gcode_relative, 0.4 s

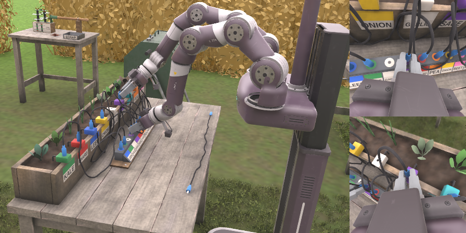R 659 -113 166, 61 44 -66, 59 -81 0, 11. L 556 46 78, 75 -22 -62, -28 -96 1, 12. Base. Camera 151 1338 716, 16 -91 -39, -98 -20 5

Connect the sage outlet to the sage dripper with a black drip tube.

T1 G91 G1 X-0.5 Y0.0 Z-5.2 A-0.1 B0.6 C0.0 S6.2
T2 G91 G1 X0.1 Y-0.2 Z-2.3 A0.0 B0.0 C0.0 S6.2
